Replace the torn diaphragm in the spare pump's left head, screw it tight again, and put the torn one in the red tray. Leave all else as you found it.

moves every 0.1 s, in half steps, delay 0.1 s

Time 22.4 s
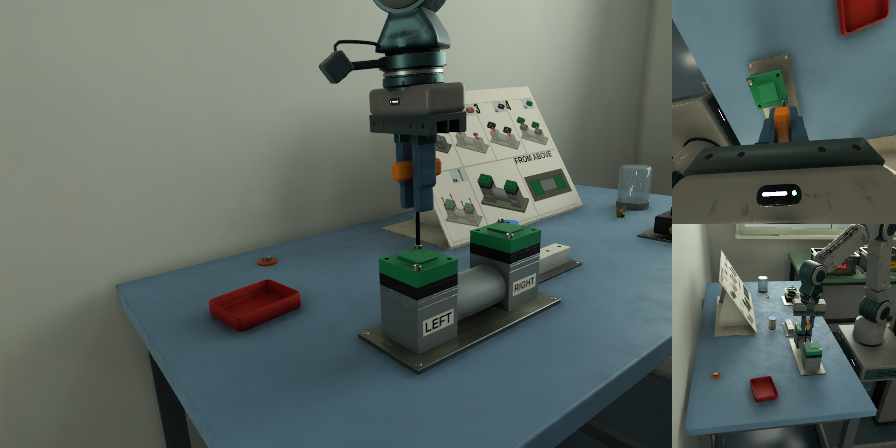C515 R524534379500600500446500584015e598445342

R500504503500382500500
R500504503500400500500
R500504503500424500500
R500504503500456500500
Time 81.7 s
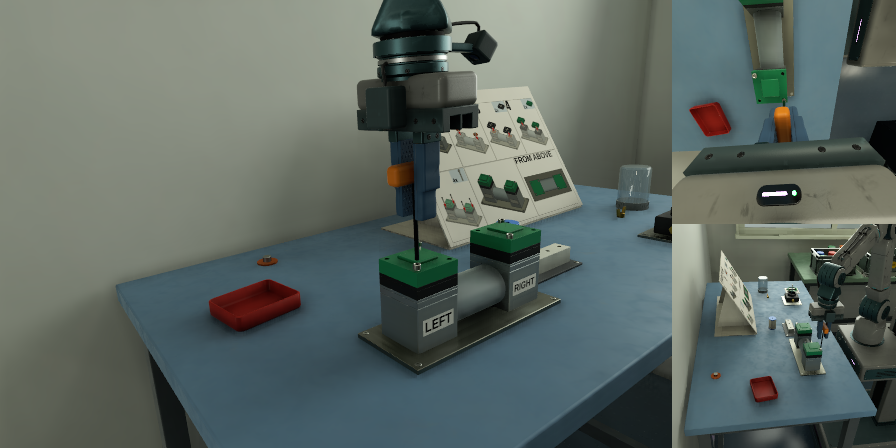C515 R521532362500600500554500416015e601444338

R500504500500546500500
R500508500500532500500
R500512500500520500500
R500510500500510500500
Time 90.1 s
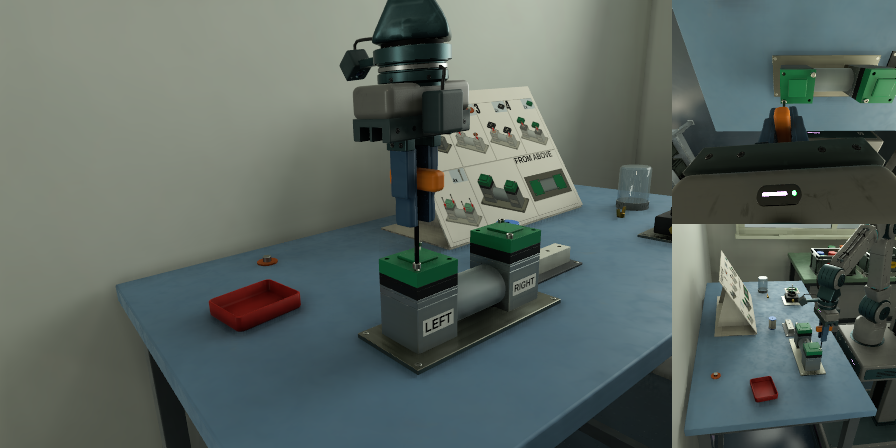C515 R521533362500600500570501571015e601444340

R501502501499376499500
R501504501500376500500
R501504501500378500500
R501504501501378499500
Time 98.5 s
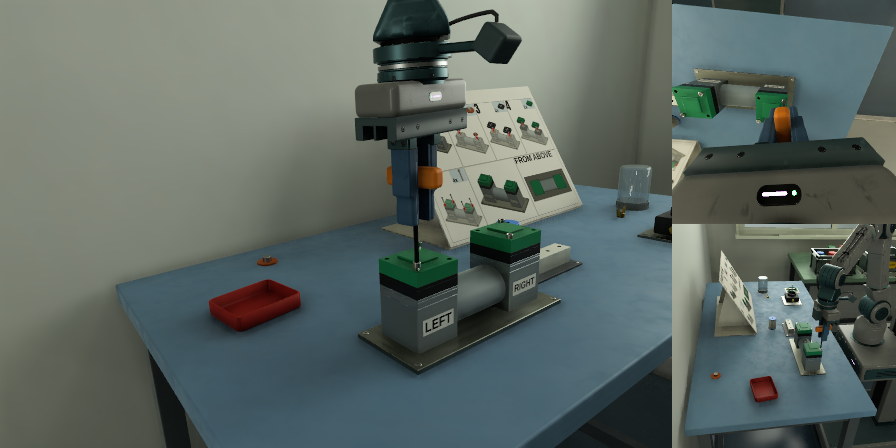C515 R521533362500600500427500432015e602444343

R501492501500596500500
R500498500500616500500
R497500500500620500500
R500500500501622501500
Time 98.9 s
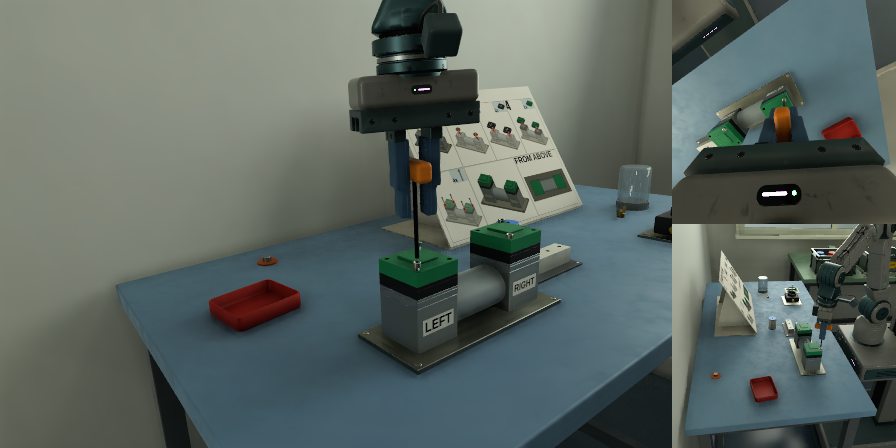C515 R521531362500600500400500491015e602444342

R500500500503622500500
R501500499503620500500
R500500500500620500500
R500500500500622500500
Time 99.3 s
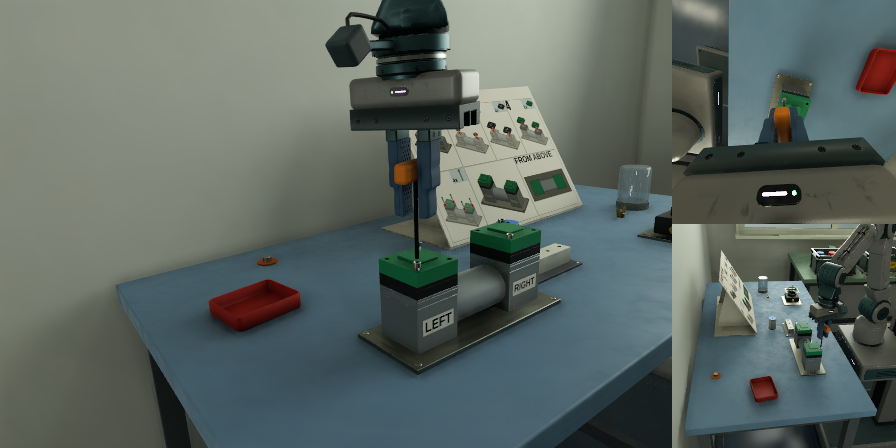C515 R521531362500600501426500568015e601444341

R500498500500622500500
R500500500501622501500
R501500501501620501500
R501500501501620501500
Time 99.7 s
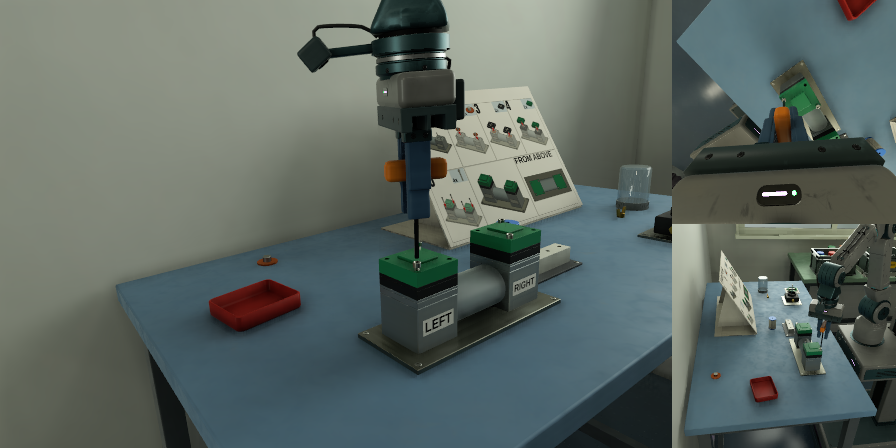C515 R521531362500600500502500600015e601444341

R500500500500622500500
R500500500500622500500
R500500500500622500500
R500500500501620501500
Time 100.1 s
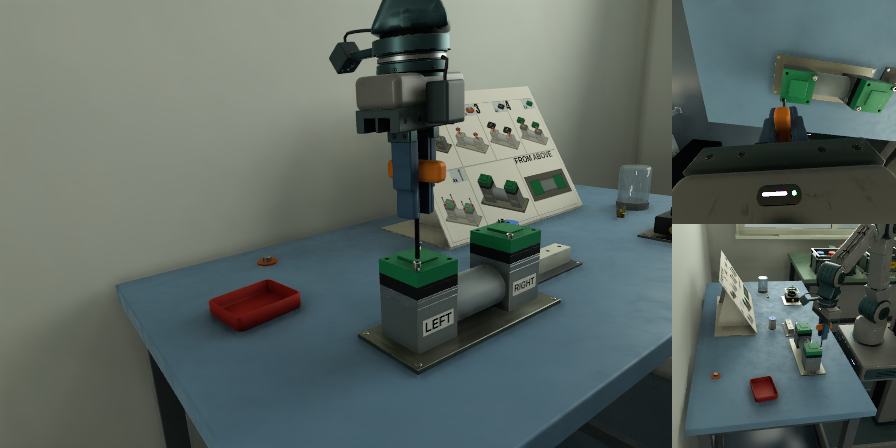C515 R521531362500600500575500566015e601444340

R500500500501622501500
R500500500501622501500
R500500500500622500500
R500498500500620500500
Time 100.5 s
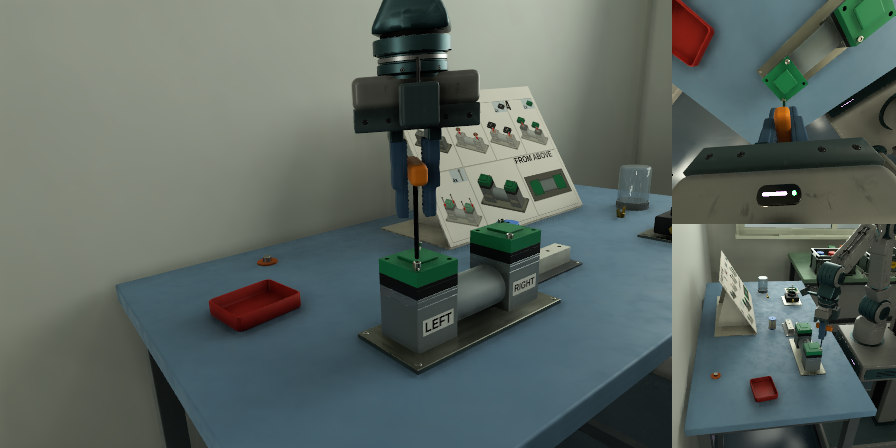C515 R521531362500600500599500488015e601444340

R500498500500620500500
R500500500501620501500
R500500500503616500500
R500502500500592500500
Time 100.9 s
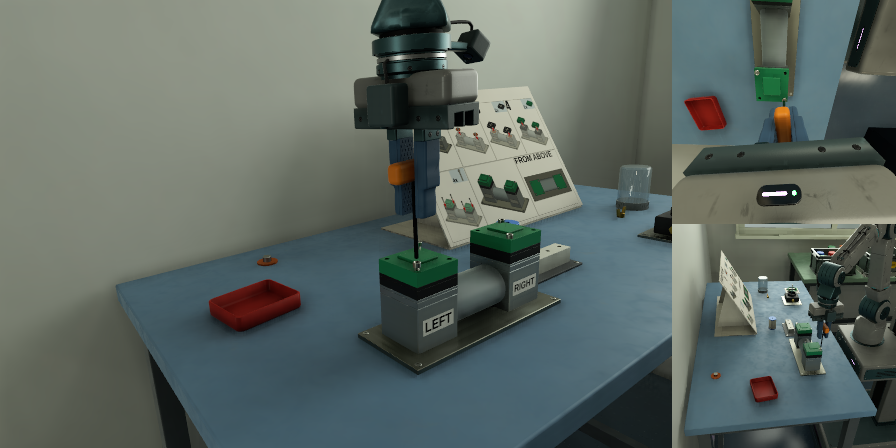C515 R521531362500600500558500419015e601444339

R500504500500562500500
R501510501500536500500
R500512500500520500500
R500510500500510500500
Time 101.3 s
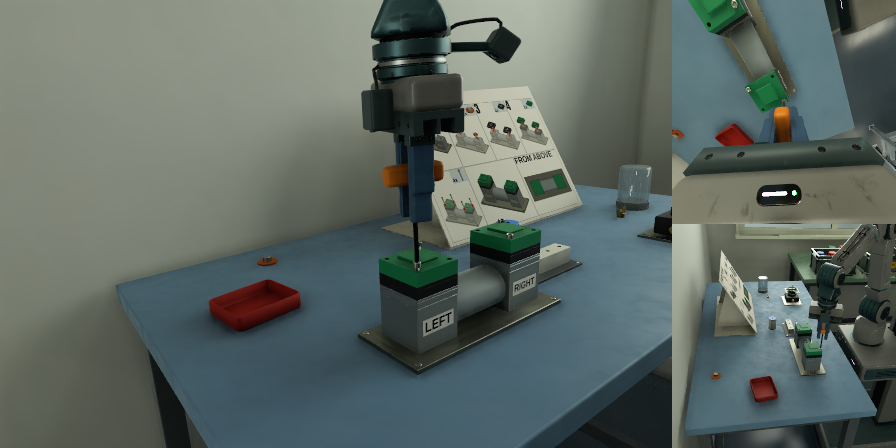C515 R521533362500600500522500402015e600444339

hold
hold
R500502500500452500500
R500502500500406500500
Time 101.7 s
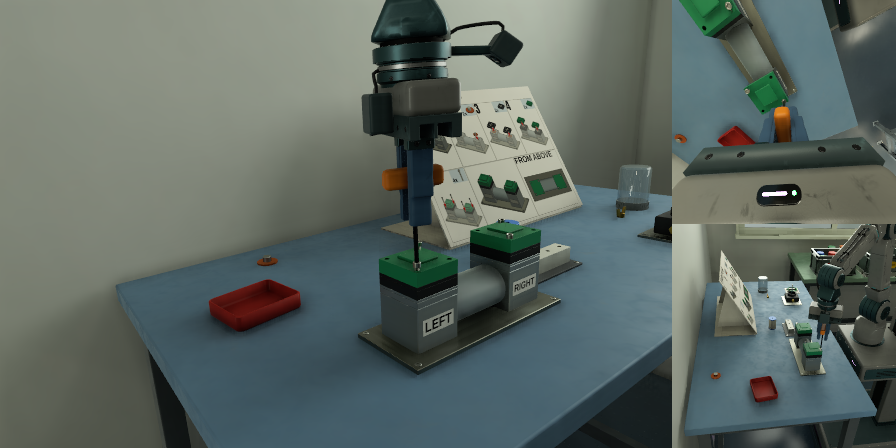C515 R521533362500600500520500402015e600444339

R500502500500380500500
R500502500499378499500
R500502500499376499500
R501502501499376499500
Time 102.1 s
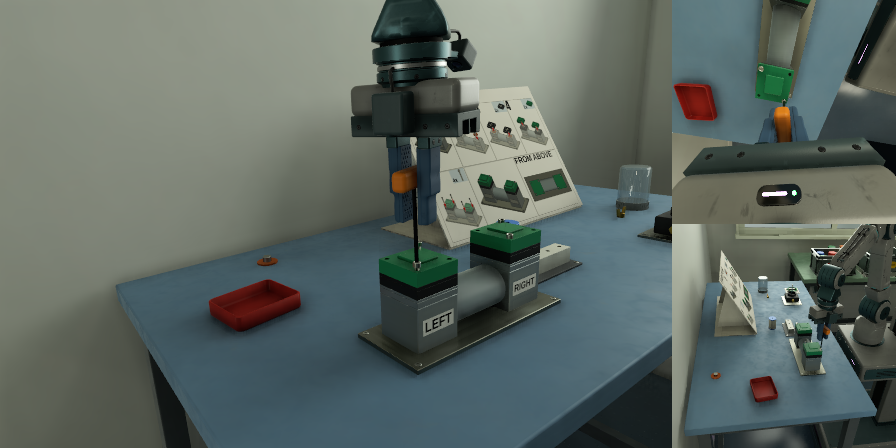C515 R521533362500600500584500446015e600444340

R501502501500376500500
R501502501500376500500
R500502500499376499500
R500504500499376499500
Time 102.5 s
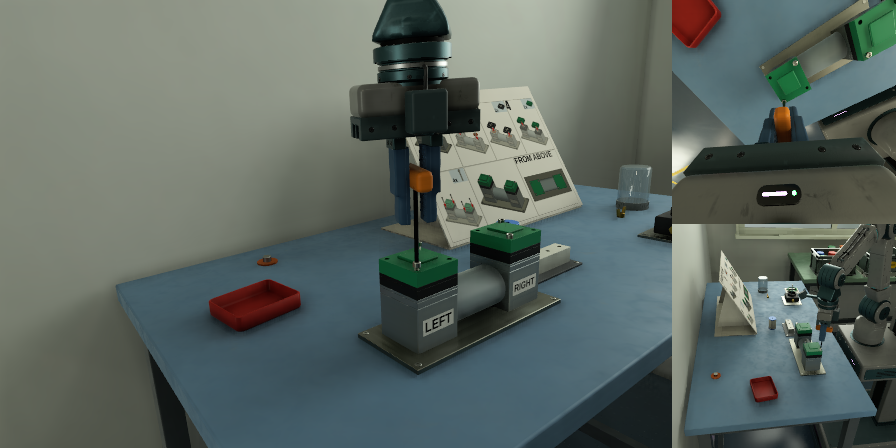C515 R521533362500600500596500527015e601444340

R500504500499376499500
R501504501500378500500
R501504501500378500500
R501504501500376500500
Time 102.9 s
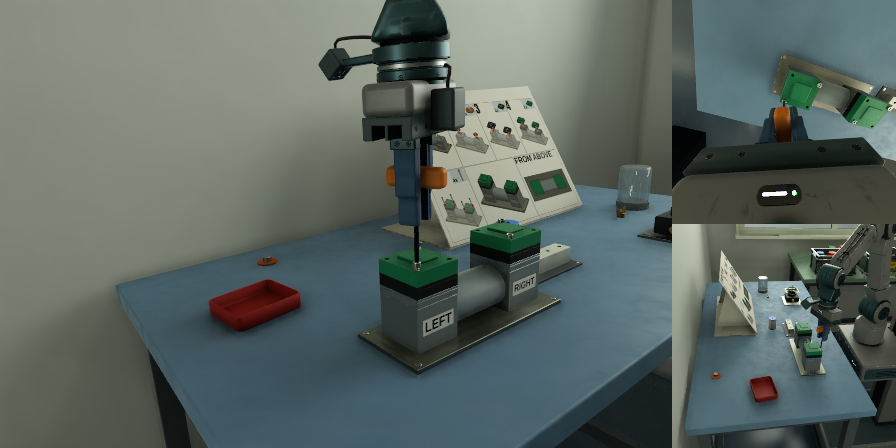C515 R521533362500600500545500589015e601444341

R501504501501376499500
R500504500500376497500
R500504500499378499500
R501504501499378499500
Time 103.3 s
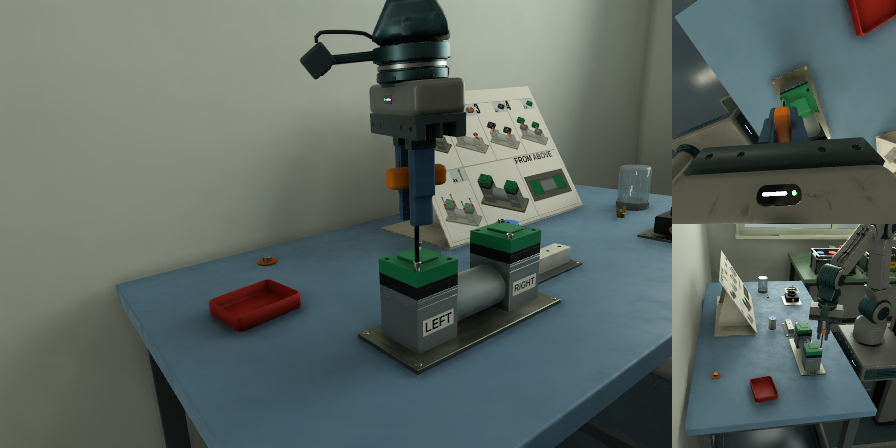C515 R521533362500600500463500593015e601444341

R501504501500376500500
R500504500500378500500
R500504500499390499500
R500504500499404499500
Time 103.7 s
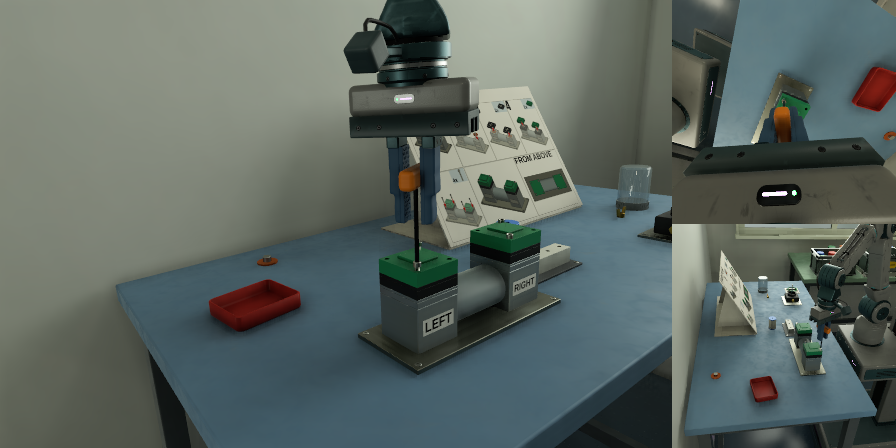C515 R521533362500600500407500536015e601444342

R500504500500420500500
R501504501500436500500
R500504500500462500500
hold
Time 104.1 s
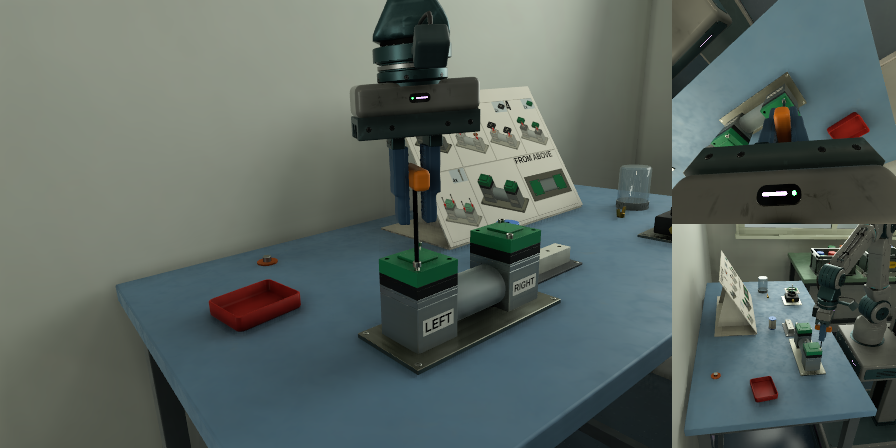C515 R521533362500600500401500487015e601444343

R500504500500496500500
hold
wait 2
R501502501
R501496501499504499500
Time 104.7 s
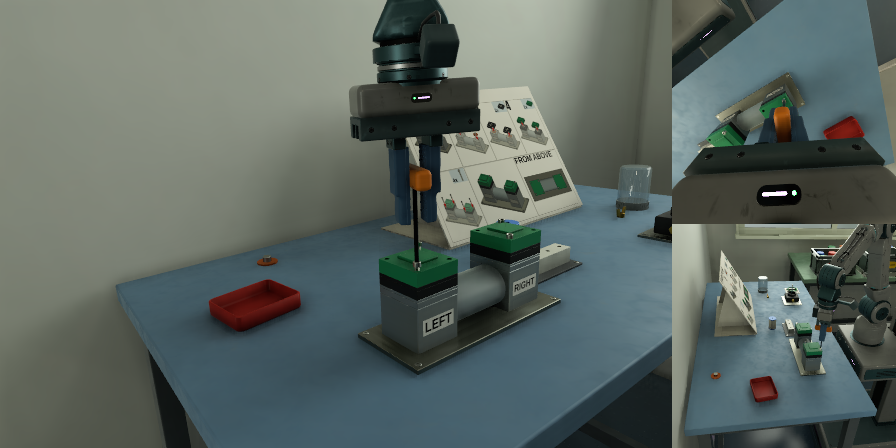C515 R521533362500600501401500484015e601444343

R501490501500508500500
R500480500
R504472504500508500500
R519464520500536500500
